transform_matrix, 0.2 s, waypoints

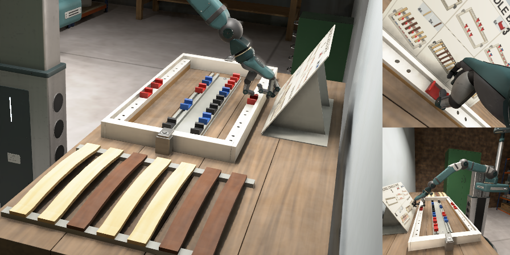R 97 -739 54, 0 0 -100, 3 -100 0, 22, tips 17 22 106, 17 73 108, 6 43 74. Base. Camera -1534 -948 649, 89 23 -40, 28 -96 7
matrix: 0.999 0.035 -0.004 0.097 0.035 -0.999 -0.002 -0.739 -0.004 0.002 -1.000 0.054; gripper: 0.022; thumb: 0.017 0.022 0.106; index: 0.017 0.073 0.108; middle: 0.006 0.043 0.074
base: 0.000 0.000 0.000

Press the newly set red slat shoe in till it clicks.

matrix: 0.999 0.033 -0.003 0.099 0.033 -0.999 -0.004 -0.742 -0.004 0.004 -1.000 0.024; gripper: 0.021; thumb: 0.017 0.021 0.106; index: 0.016 0.072 0.108; middle: 0.006 0.043 0.073
